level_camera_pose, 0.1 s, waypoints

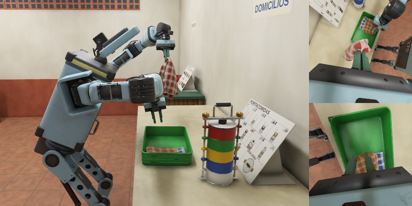R 18 422 1248, 17 96 21, 99 -17 -1, 25. L 76 118 1501, 9 87 -49, -98 0 -18, 3. Base. Camera 580, 0 25 97, 100 0 0
R505606562517596521599483499025 L519530625509587451402500482003 B500500500

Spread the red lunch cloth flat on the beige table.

L519529626509587451402500482006 B503584501
